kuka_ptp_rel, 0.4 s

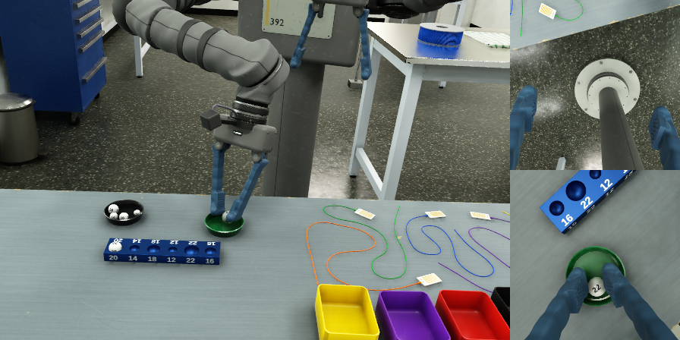R joints 84 11 -96 79 -144 97 -121, 636 -12 33, 33 -10 -94, -29 -96 0, 17. L joints 111 38 -90 120 -106 113 -142, 399 118 245, 0 0 -100, -13 -99 0, 124. Camera 1300 179 480, -86 -19 -47, -24 97 6

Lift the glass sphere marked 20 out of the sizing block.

R: PTP_REL {A1 0.49, A2 0.06, A3 0.07, A4 0.22, A5 0.27, A6 0.37, A7 -0.17}
R: GRIP(31.9)
